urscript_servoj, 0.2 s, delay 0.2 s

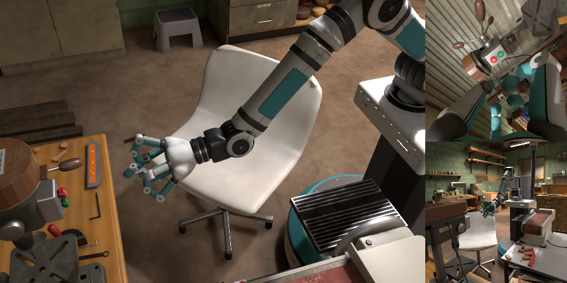R joints -9 42 95 15 -38 -100, 870 90 948, 98 0 -18, 0 100 0, 20, tips 0 0 147, 26 -9 108, 16 22 108, -16 22 108, -26 -8 108. Torso joints 557. Camera 857 696 1616, -20 -68 -70, -96 28 0
servoj([-0.1597, 0.7271, 1.6626, 0.2662, -0.6592, -1.7531])
rq_move(223)
set_thumb([0.000, 0.000, 0.147])
set_index([0.026, -0.009, 0.108])
set_middle([0.016, 0.022, 0.108])
set_ring([-0.016, 0.022, 0.108])
set_little([-0.026, -0.008, 0.108])
set_torso([0.557])

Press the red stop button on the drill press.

servoj([-0.1637, 0.6971, 1.7111, 0.2669, -0.6763, -1.7509])
rq_move(222)
set_ring([-0.016, 0.021, 0.109])
